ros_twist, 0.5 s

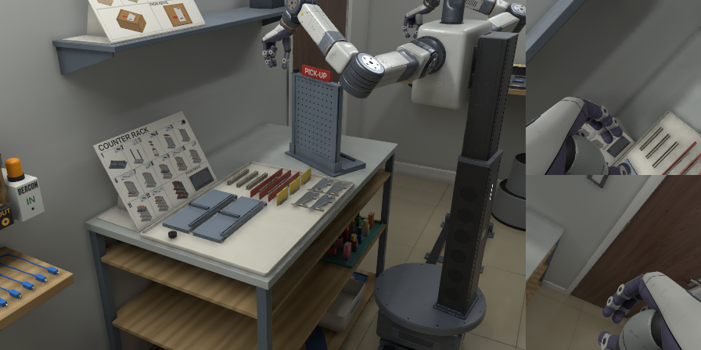R 361 -423 449, 2 4 -100, 100 -4 2, 17, tips 15 31 125, 24 63 125, 6 63 126, -10 40 66, -22 39 59. L 450 460 458, 0 0 -100, -100 7 0, 33, tips 15 -23 125, 24 -70 125, 6 -71 125, -10 -40 66, -21 -39 59. Base. Camera -552 1811 791, 57 -72 -40, -79 -62 -2

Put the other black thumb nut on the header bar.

right_twist: {linear: {x: 0.000, y: 0.000, z: 0.000}, angular: {x: 0.00, y: 0.00, z: 0.00}}
right_gripper: {position: 0.017}
right_thumb: {thumb_x: 0.000, thumb_y: 0.000, thumb_z: 0.000}
right_index: {index_x: 0.000, index_y: 0.000, index_z: 0.000}
right_middle: {middle_x: 0.000, middle_y: 0.000, middle_z: 0.000}
right_ring: {ring_x: 0.000, ring_y: 0.000, ring_z: 0.000}
right_little: {little_x: 0.000, little_y: 0.000, little_z: 0.000}
left_twist: {linear: {x: 0.000, y: 0.000, z: 0.000}, angular: {x: 0.00, y: 0.00, z: 0.00}}
left_gripper: {position: 0.033}
left_thumb: {thumb_x: 0.000, thumb_y: 0.000, thumb_z: 0.000}
left_index: {index_x: 0.000, index_y: 0.000, index_z: 0.000}
left_middle: {middle_x: 0.000, middle_y: 0.000, middle_z: 0.000}
left_ring: {ring_x: 0.000, ring_y: 0.000, ring_z: 0.000}
left_little: {little_x: 0.000, little_y: 0.000, little_z: 0.000}
cmd_vel: {linear: {x: -0.042, y: 0.288}, angular: {z: 0.587}}
